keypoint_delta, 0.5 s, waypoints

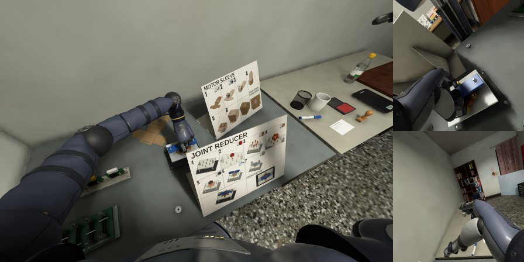R 441 69 372, -1 40 92, 94 -31 14, 96, tips 15 -12 123, 21 106 124, 4 106 125, -13 107 122, -28 104 102. L -67 579 363, 1 100 1, -41 0 91, 15, tips 18 -26 107, 18 -66 108, 6 -45 63, -10 -43 56, -22 -41 51. Base. Camera 654, 0 79 62, 100 0 0

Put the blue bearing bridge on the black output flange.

R500500500 L499481500496500511508499486t498510501i499488500m500501504r500502503l500502502 B500500500
